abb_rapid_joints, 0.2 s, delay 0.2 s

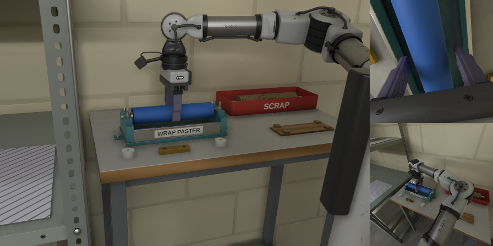R joints 2 108 -91 91 -71 88 -17, 621 386 60, -1 1 -100, 96 28 -1, 62. Torso joints 553. Camera -228 385 350, 94 -4 -35, -3 -100 3
MoveAbsJ [1.8,108.1,-91.5,91.3,-71.4,87.7,-17.3], vmax, fine, tool0;
g_MoveTo 62.2;
Set_torso [552.6];

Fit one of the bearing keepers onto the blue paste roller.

MoveAbsJ [1.8,110.4,-88.0,90.4,-69.0,91.1,-9.4], vmax, fine, tool0;
g_MoveTo 96.2;
Set_torso [554.5];
